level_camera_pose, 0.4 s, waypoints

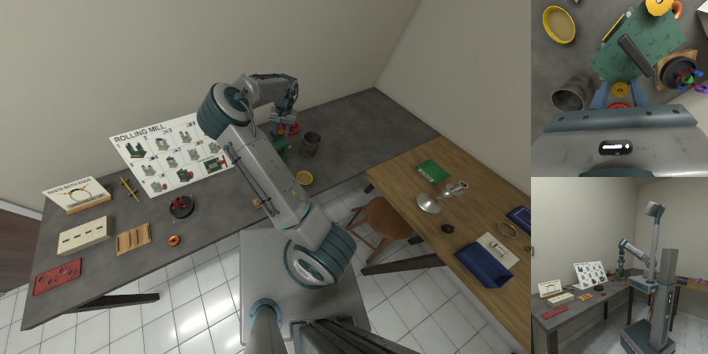R 73 587 610, 0 100 0, -97 0 23, 39. Base. Camera 1565, 0 85 53, 100 0 0
R518647402500600500403500523039 B500500500

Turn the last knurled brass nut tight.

R518647403500600500424500435039
